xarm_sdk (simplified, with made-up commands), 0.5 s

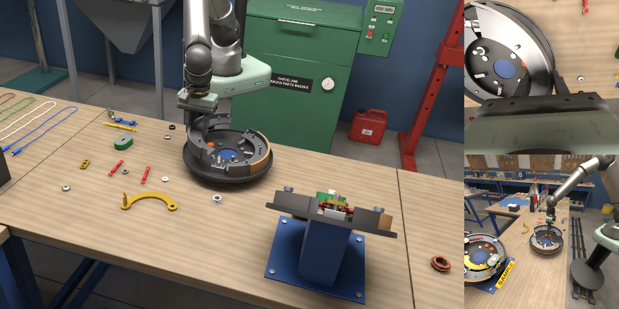R 410 -352 903, 1 -1 -100, -78 -62 0, 43. Base. Camera 1275 -892 1507, -65 51 -56, 58 81 7
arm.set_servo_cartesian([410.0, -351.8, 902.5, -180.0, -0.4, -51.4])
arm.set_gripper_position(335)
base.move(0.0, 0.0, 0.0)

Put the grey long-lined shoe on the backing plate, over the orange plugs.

arm.set_servo_cartesian([409.4, -351.9, 887.0, -179.8, -0.4, -51.4])
arm.set_gripper_position(258)
base.move(0.1, 0.1, 0.0)
